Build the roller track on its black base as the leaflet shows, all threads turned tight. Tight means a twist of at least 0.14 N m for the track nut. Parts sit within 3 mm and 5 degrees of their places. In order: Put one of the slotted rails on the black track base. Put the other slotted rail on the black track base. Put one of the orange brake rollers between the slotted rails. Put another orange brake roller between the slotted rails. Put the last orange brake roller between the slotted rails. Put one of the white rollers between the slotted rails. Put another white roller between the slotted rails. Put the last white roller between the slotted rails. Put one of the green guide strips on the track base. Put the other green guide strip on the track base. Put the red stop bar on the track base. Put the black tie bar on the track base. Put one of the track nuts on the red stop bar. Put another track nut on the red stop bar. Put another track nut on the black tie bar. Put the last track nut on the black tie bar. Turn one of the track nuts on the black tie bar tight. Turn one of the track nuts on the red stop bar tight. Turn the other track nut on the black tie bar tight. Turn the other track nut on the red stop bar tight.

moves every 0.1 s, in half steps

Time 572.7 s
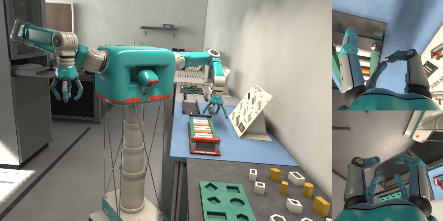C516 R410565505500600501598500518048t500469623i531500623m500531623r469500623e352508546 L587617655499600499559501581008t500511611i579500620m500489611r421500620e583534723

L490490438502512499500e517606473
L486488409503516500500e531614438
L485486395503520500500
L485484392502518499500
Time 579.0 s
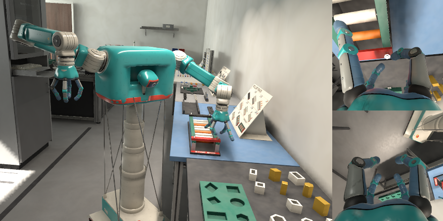C516 R410565505500600501598500518048t500469623i531500623m500531623r469500623e352507546 L573613561498600501581501558023t500518611i592500612m500482611r410500614e583566632

L509450570500496500500
L513480592500494500500
L514504604500494500500
L513510607501494502500
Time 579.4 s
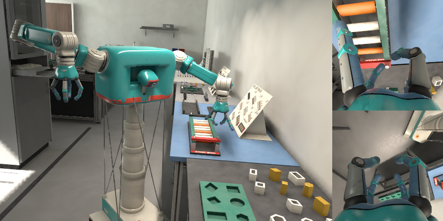C516 R410565505500600501598500518048t500469623i531500623m500531623r469500623e352507546 L576607579499600500579501561023t500518611i592500612m500482611r410500614e591567649

L515510605501494502500
L515512605501494502500
L513512607501494502500
L515510605500494500500
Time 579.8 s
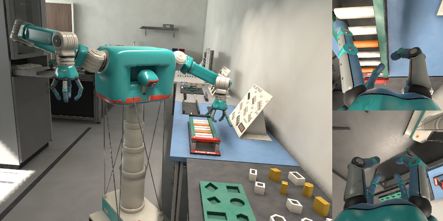C516 R410565505500600501598500518048t500469623i531500623m500531623r469500623e352507546 L580610601499600500576501565023t500518611i592500612m500482611r410500614e595568672

L515510605502494499500e497488608
L513512607502492499500
L514512604501488502500
L515510605501484502500
